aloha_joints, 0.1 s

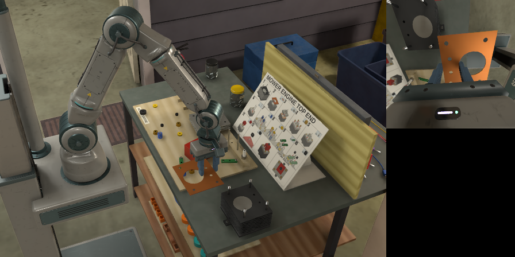R joints 10 22 -20 122 12 38 50, 427 -184 893, 0 0 -100, -100 -5 0, 40. Torso joints 479. Base. Camera -26 -1170 1926, 29 72 -62, 93 -38 0
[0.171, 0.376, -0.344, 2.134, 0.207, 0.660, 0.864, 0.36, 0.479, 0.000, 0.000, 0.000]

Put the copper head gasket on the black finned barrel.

[0.270, 0.434, -0.347, 2.101, 0.232, 0.639, 0.765, 0.31, 0.479, 0.000, 0.000, 0.000]
